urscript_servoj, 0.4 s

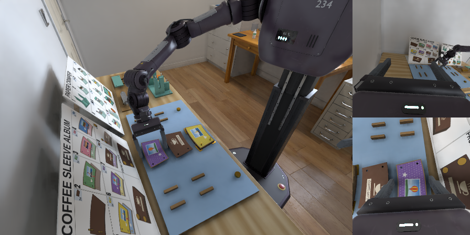R joints 63 40 -81 57 -54 19 -150, 604 -205 34, 15 57 -81, 96 -27 0, 94. L joints -29 6 51 132 -68 13 -140, 402 294 271, 86 -51 -7, -49 -86 14, 110. Torso joints 773. Base. Camera 803 205 571, -47 -60 -64, -77 64 -3
servoj([1.1017, 0.7026, -1.4111, 0.9979, -0.9434, 0.3401, -2.6199]) # right
rq_move(37) # right
servoj([-0.5107, 0.1029, 0.8903, 2.2959, -1.1828, 0.2223, -2.4406]) # left
rq_move(0) # left
set_torso([0.773])
set_base([0.000, 0.000, 0.0000])

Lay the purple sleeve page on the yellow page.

servoj([1.1028, 0.7016, -1.4117, 0.9961, -0.9442, 0.3410, -2.6202]) # right
rq_move(97) # right
set_base([0.000, 0.000, 0.0001])
